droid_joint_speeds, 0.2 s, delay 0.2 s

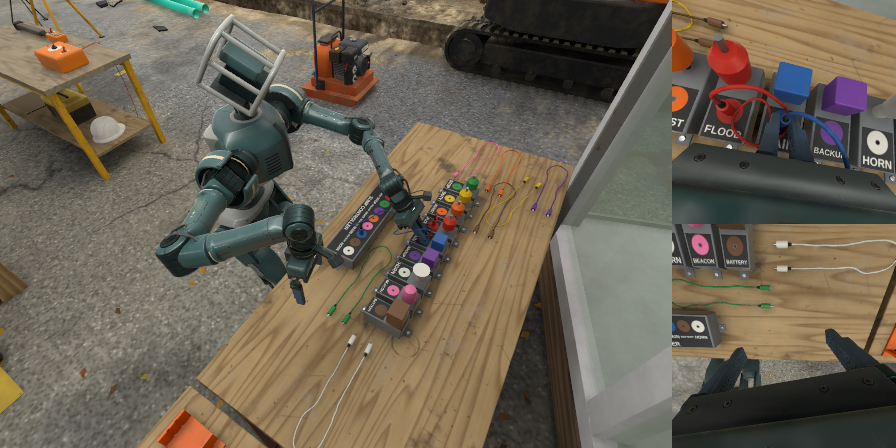R joints 132 75 -111 96 -78 108 -159, 396 -441 237, 0 0 -100, 0 -100 0, 110. L joints 81 -1 -86 61 51 -66 53, 640 -75 71, 59 -14 -79, -24 -97 -2, 13. Torso joints 370. Base. Camera 644 -888 988, -24 63 -74, 95 31 -4

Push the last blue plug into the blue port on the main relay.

[0.01, 0.01, 0.01, 0.01, 0.00, 0.01, 0.01, 0.00, 0.05, 0.02, 0.03, 0.06, 0.02, -0.07, 0.00, 1.00, -0.001, 0.000, 0.000, 0.00]
